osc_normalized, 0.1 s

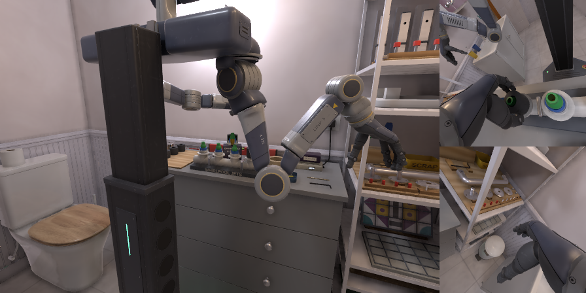R 209 -566 187, 0 1 -100, 50 -87 -1, 96, tips 15 -12 123, 21 106 124, 4 106 125, -13 107 122, -28 104 102. L 444 -124 122, 0 0 -100, 85 53 0, 56, tips 15 -11 124, 24 -83 125, 6 -82 125, -10 -41 57, -22 -41 52. Base. Camera -524 -485 388, 85 47 -24, 48 -88 -1

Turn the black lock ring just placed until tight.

[0.000, 0.000, 0.000, 0.000, 0.000, 0.000, -1.00, 0.000, 0.000, 0.000, 0.000, 0.000, 0.000, 0.000, 0.000, 0.000, 0.000, 0.000, 0.000, 0.000, 0.000, 0.000, 0.000, 0.000, 0.000, 0.003, -0.006, 0.269, -0.22, 0.000, 0.000, 0.000, 0.000, 0.000, 0.000, 0.000, 0.000, 0.000, 0.000, 0.003, 0.012, -0.003, -0.003, 0.007, 0.000, 0.000, 0.000]
